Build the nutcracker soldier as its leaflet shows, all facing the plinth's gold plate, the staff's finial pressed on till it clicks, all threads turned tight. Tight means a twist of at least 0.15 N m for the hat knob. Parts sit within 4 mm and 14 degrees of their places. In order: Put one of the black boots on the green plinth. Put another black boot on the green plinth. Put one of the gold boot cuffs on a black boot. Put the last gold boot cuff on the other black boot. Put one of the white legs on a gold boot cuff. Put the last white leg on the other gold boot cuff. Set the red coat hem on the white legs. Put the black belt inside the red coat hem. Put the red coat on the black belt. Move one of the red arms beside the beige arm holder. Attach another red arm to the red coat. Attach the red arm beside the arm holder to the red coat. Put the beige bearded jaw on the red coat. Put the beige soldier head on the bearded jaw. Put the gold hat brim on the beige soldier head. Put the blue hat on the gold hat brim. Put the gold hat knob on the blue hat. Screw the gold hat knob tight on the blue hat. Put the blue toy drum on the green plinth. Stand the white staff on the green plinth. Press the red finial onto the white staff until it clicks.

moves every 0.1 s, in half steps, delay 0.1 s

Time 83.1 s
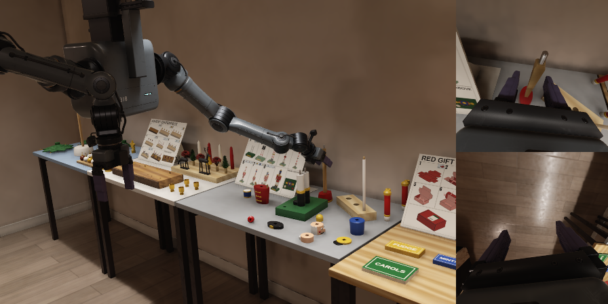C514 R415593548500600500551500586094e348492545 L602640755561562550564500423050e487579750

hold
L500500500500500500464
hold
hold
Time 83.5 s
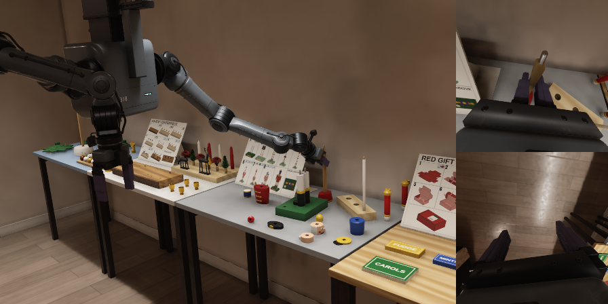C514 R415593548500600500551500586094e348492545 L602640755561562550564500423016e487579750

hold
hold
hold
L500484500
L500466500
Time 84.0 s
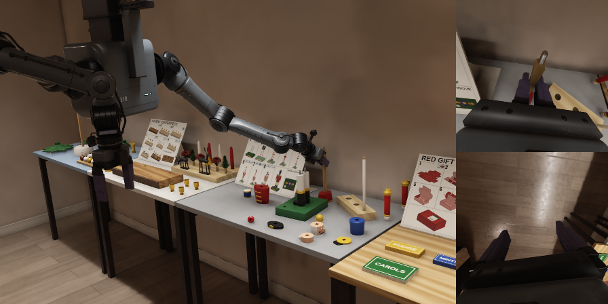C514 R415593548500600500551500586094e348492545 L602640755561562550564500423015e487579750

L501440498501502498500
L499420493501506498500
L499406488501506498500
L497404483503504497500e498486530
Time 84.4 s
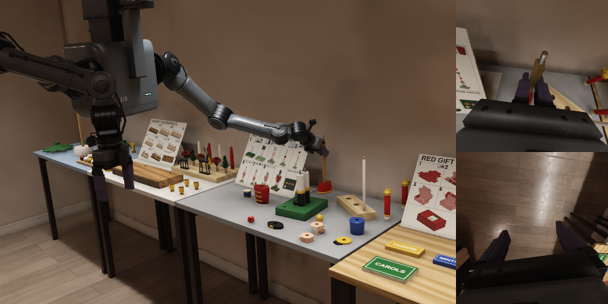C514 R415593548500600500551500586094e348492545 L602625754562561549562500421015e485578757

L494404475504502495500
L489406471502502495500
L489408466505502494500
L486412459505502494500
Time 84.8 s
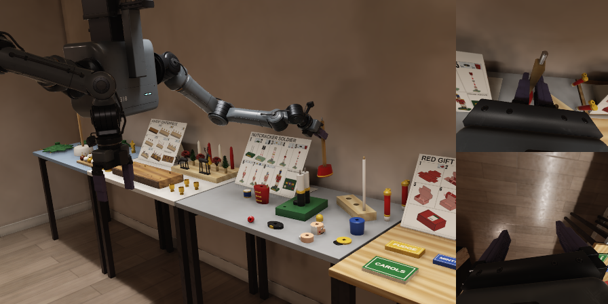C514 R415593548500600500551500586094e348492545 L600604748565558549560500420015e486574763

L481420445506502492500
L476430437508504488500
L477440439508504488500
L482448448506502492500
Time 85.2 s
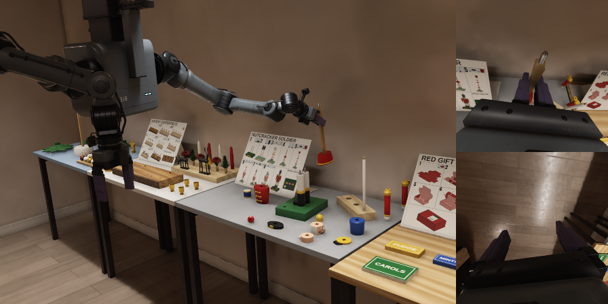C514 R415593548500600500551500586094e348492545 L595587735571550550558500418015e492563769

L487462466504500495500
L493474481502500496500
L497488492
L501496498
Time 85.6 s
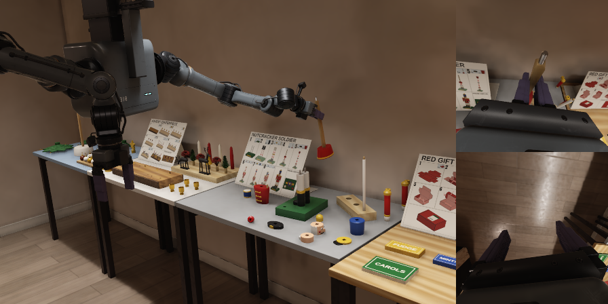C514 R415593548500600500551500586094e348492545 L592580729573546551558500418015e497555769

hold
hold
B500499501
B497495510
B493486525
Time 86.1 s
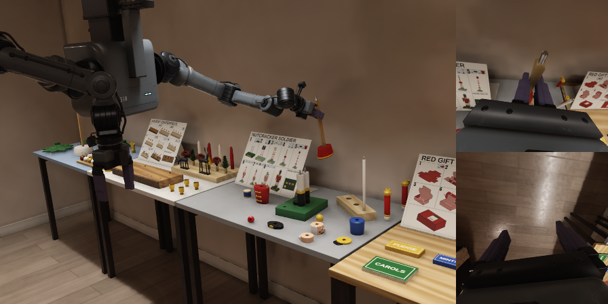C514 R415593548500600500550500586094e348492545 L592580729572546551558500418015e497555769

B489476542
B486468554
B484464562
B484463563
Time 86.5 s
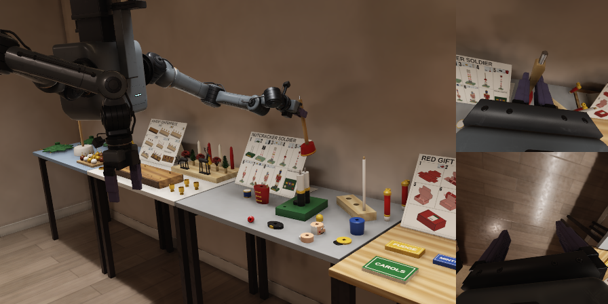C514 R422593545500600500540500591094e356492535 L577580746566546559567500425015e478555775

B485465559
B488471550
B491480536
B495490518
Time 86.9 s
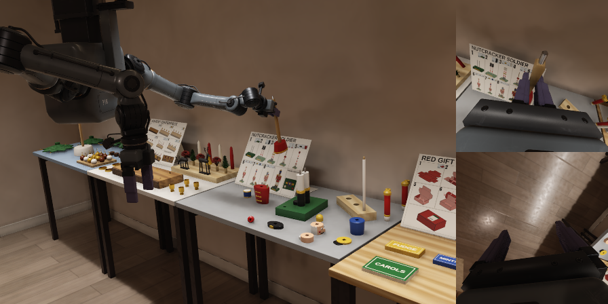C514 R434593542500600500522500598094e370492521 L547580769554547570580500440015e447555778

hold
hold
hold
hold
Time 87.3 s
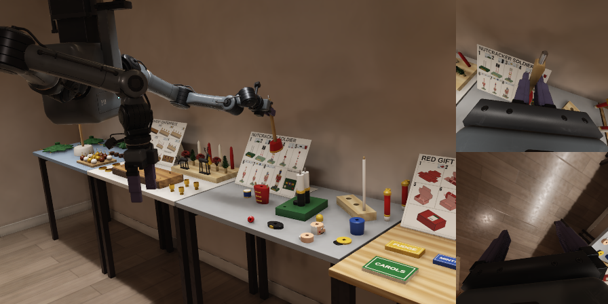C514 R435593542500600500520500598094e373492518 L545580771552546572581500441015e441555778

hold
hold
L509494484499502501500
L521488465499504501500
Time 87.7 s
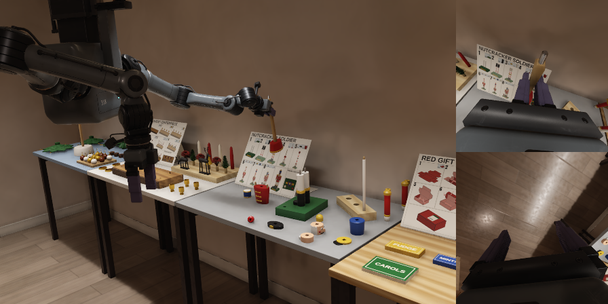C514 R435593542500600500520500598094e373492518 L545580771552546572581500441015e442555778

L540488442497504503500
L554490425496504504500
L561496412494504503500
L563502409494504503500
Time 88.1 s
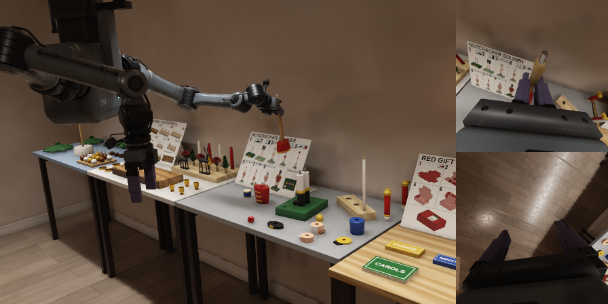C514 R435593542500600500520500598094e373492518 L555577757553550569579500439015e450556769

L563508411494504503500
L563510411494504503500
L563514411494502503500
L562518413493502504500
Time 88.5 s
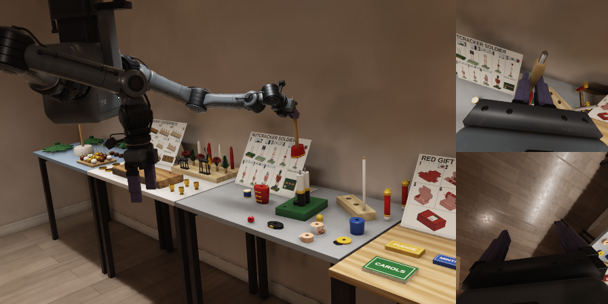C514 R435593542500600500520500598094e373492518 L569579737553554565578500437015e462556750

L555522417493504504500
L547526429493504504500
L528526452493502504500
L513522474493502504500
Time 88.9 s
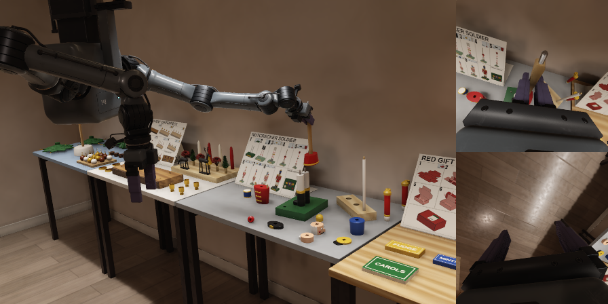C514 R435593542500600500520500598094e373492518 L581584721552559562577500436015e470552726

L504514493
hold
hold
hold
hold
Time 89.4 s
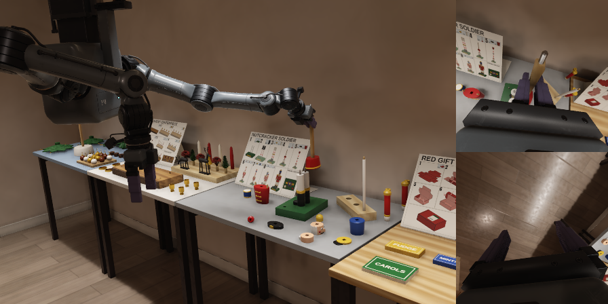C514 R435593542500600500520500598094e373492518 L582587719551561560576499435015e471551721

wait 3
L488500510
L474502522
L464506535500500503500e479534554
L460508537e476534555
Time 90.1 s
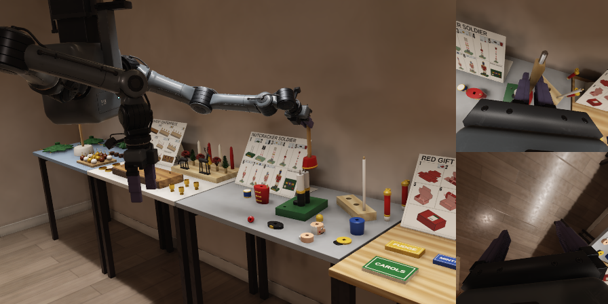C514 R435593542500600500520500598094e373492518 L578587722551562560576500435015e469554726

L470510527
L484514518
L493514507
L499516501
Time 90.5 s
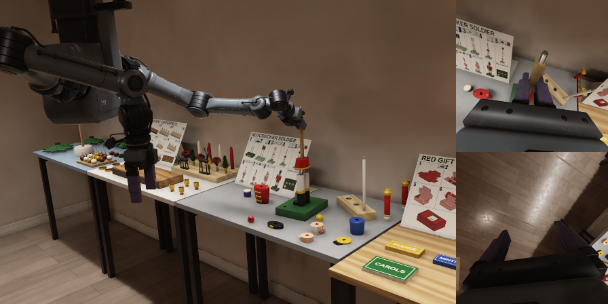C514 R435593542500600500520500598094e373493518 L572590727551562560576500435015e465559735

L500512500
L501508499
L501504499
hold
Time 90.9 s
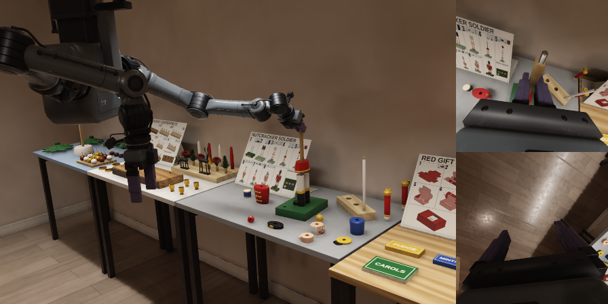C514 R435593542500600500520500598094e373492518 L572592727551562560576500435015e464560735

hold
L500506500
L500514500
L500516500
L500512500500502500500
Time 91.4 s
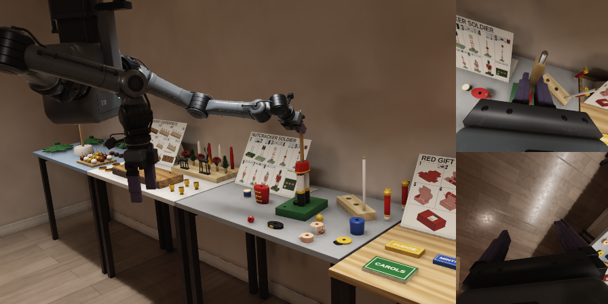C514 R435593542500600500520500598094e373492518 L572594727551562560576500435015e464561734

hold
L499502501
hold
hold
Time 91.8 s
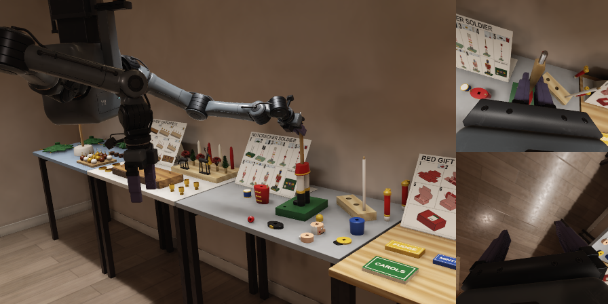C514 R435593542500600500520500598094e373492518 L572596727551562559576500434015e464561734

L500500500500500500511
hold
hold
hold
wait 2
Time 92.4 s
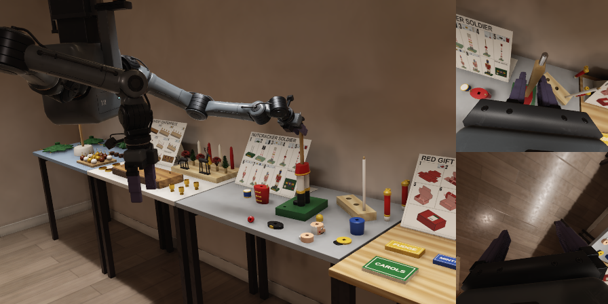C514 R435593542500600500520500598094e373492518 L572596727551562559576500434026e464561734

L494496495
L487486485
L476472473
L466456460
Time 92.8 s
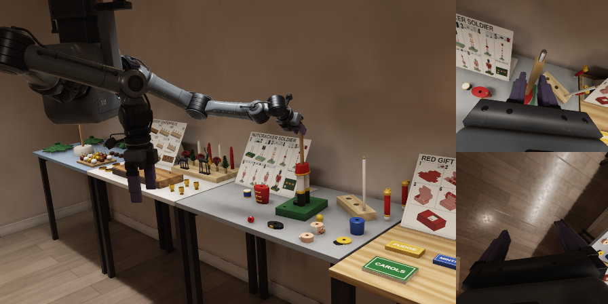C514 R435593542500600500520500598094e373492518 L570593725551562559575500434026e464561735

L457454452500502500500
L453460448499508501500
L453476448497514503540
L454498452497516503540
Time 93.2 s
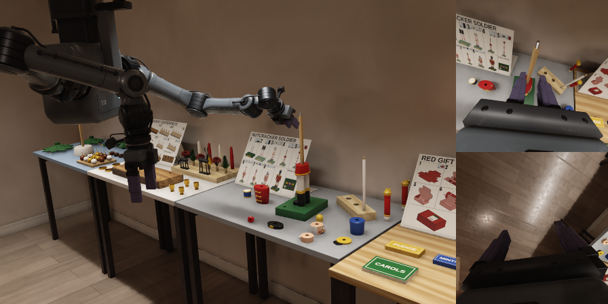C514 R435593542500600500520500598094e373493518 L561584714554563556572500431026e463560739

L455526455499520504540
L455548458499526504540
L456562459496528504540
L461566463496526504540
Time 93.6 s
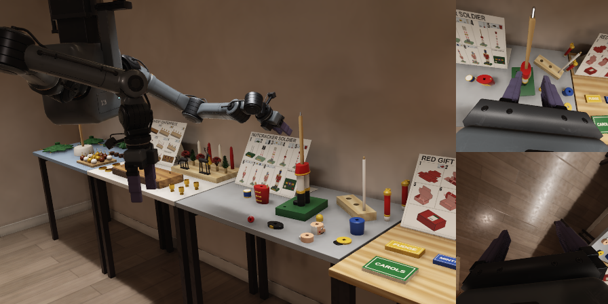C514 R435593542500600500520500598094e373493518 L551591704561565545559500419047e458566744

L466556471497520503539
L475536480499514501500
L487516488499508501500
hold
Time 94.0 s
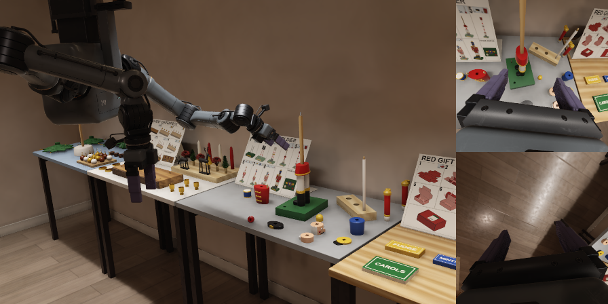C514 R435593542500600500520500598094e373492518 L544602698565567535548500412093e451573746

L501500499500502500500
hold
hold
R500502500 L500502500
R500510500e500510500 L500512500e501508496
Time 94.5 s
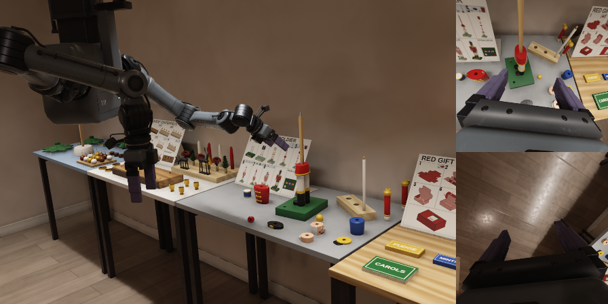C514 R435593542500600500520500598094e373492518 L544602697566567534546500411093e450574746

R500522500e500522500 L500524500e501522496
R500534500e500534500 L497534500e501534499
R500542500e501540501 L499542501e501540501
R500550500e503544500 L500550500e500542500
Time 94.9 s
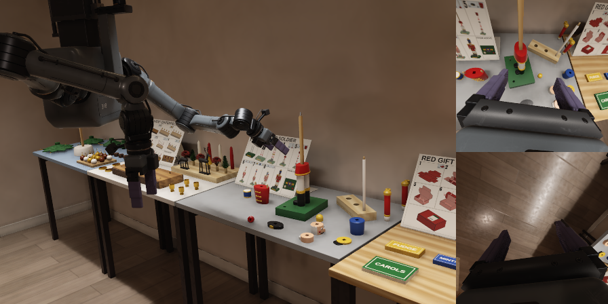C514 R435598542500600500520500598094e373497518 L544607697565567534546500411093e450578746

R500550500e503542500 L501548501e500542500
R500544500e500540500 L500542500e500540500
R500540500e500540500 L500540500e500538500
R500536500e500538500 L500538500e500538500
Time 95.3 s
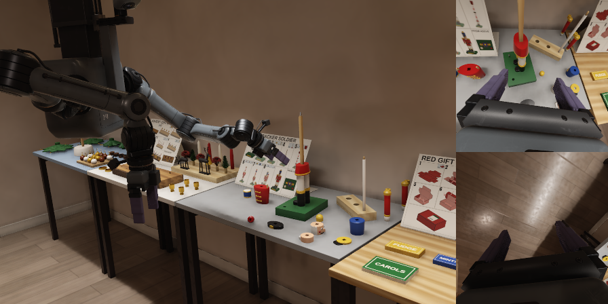C514 R435608542500600500520500598094e374506518 L544617698565567535547500412093e450587746

R500534500e499538501 L500536500e501538501
R500536500e499540501 L500536500e501538501
R500540500e500540500 L500538500e501538499
R500538500e500538500 L500538500e501538499
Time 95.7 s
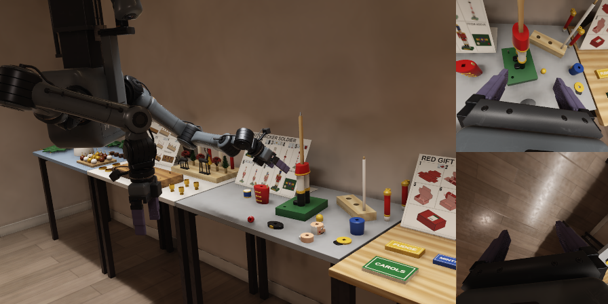C514 R435616542500600500520500598094e373515518 L544626698566567535547500411093e450596746

R500538500e500538500 L500538500e501538501
R500538500e500538500 L500538500e501538501
R500540500e500538500 L500540500e500538500
R500536500e500538500 L500536500e500538500
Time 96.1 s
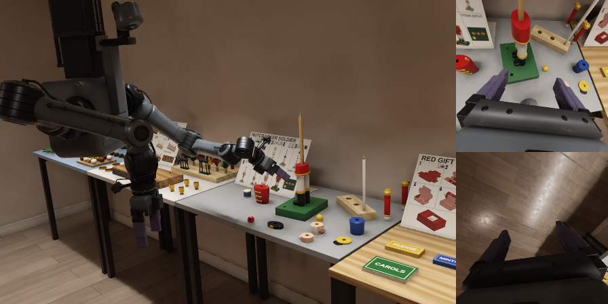C514 R435624542500600500520500598094e373523518 L544633698566567535547500412093e450605746

R500536500e500538500 L500536500e500538500
R501538501e500538500 L500538500e501538501
R500536500e499538501 L500536500e503538500
R500526500e494538500 L500526500e504536501
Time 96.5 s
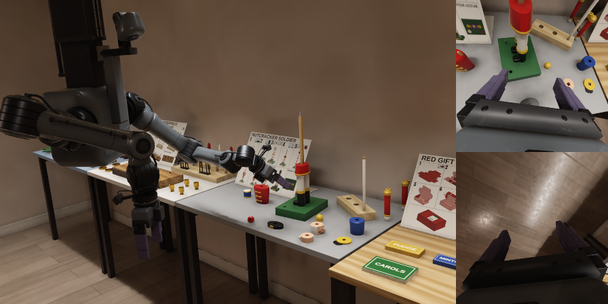C514 R435634542500600500520500598094e374532518 L544643697566567534547500411093e450613746

R500516500e494526500 L500516500e503524500
Le501508501
L501500499
hold
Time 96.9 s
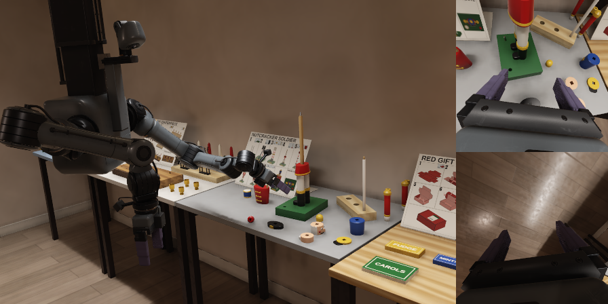C514 R435638542500600500520500598094e373537518 L544647698566567535547500411093e450618746

hold
hold
L493502496501496499500
L484504491501494499500
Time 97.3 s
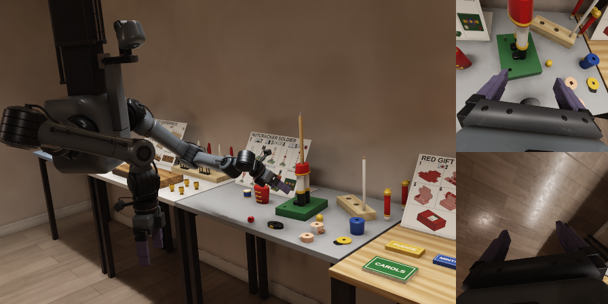C514 R435638542500600500520500598094e373537518 L544647697565567535547500412093e450618746

L481518485501490496500
L479540478501484496500
L479564472503478497500
L478580468503476497500
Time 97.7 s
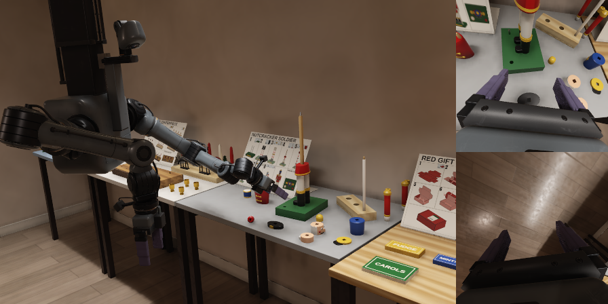C514 R435638543500600500520500598094e373537518 L540653694563565542556500417093e454615744

L479578472503476497500
L484568482503478497500
L490550490503484497500
L493530496501490499500
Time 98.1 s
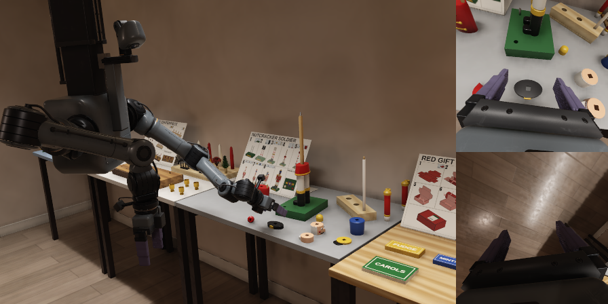C514 R435638542500600500520500598094e373537518 L536669688557562554569500428093e456616731

L496514499
hold
L500500500
hold
hold
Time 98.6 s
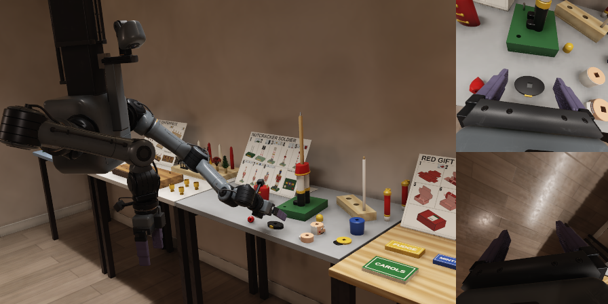C514 R435638542500600500520500598094e373537518 L535672688555562556571500430093e456617728

L501512501
L503524503
L504536504500502500500
L506542505
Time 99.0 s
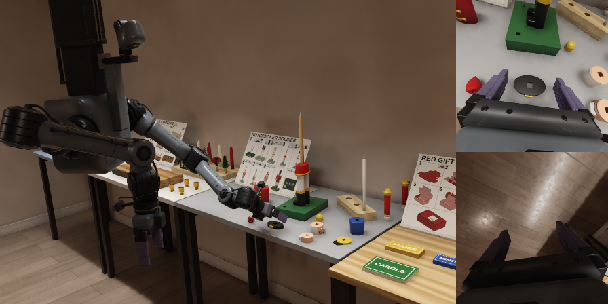C514 R435638542500600500520500598094e373537518 L536675689555562556571500430093e455618727

L504536504
L503522503
L501510501
hold
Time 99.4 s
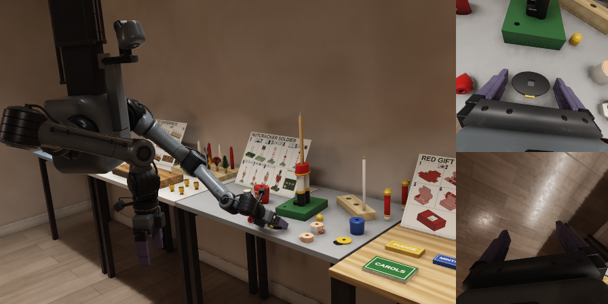C514 R435638542500600500520500598094e373537518 L537682689556562556571500429093e453621724

L499502501500500500460
L499502501500500500460
L499502501500500500460
hold
L499502501500500500460
L500502500500500500460
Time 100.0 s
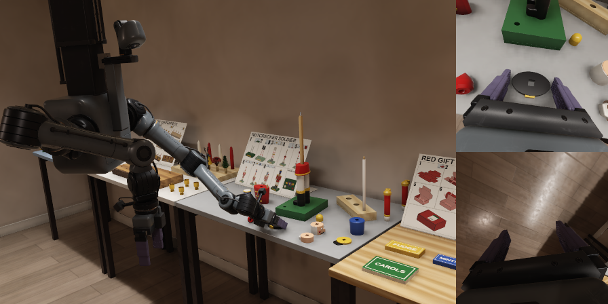C514 R435638542500600500520500598094e373537518 L536682689556561556571500429077e453621725

L501502499500500500490
L500502500500500500490
L500502500500500500490
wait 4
L500484500
